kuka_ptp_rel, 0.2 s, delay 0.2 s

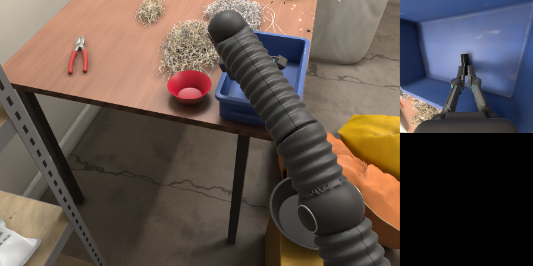R joints 47 50 26 -24 95 -51, 490 -609 39, -20 -39 -90, -3 92 -39, 6. Torso joints 136. Camera 411 101 649, 19 -64 -75, -96 -28 -1

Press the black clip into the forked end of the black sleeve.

PTP_REL {A1 0.07, A2 -1.57, A3 3.37, A4 0.18, A5 -2.57, A6 -1.02}
GRIP(16.0)
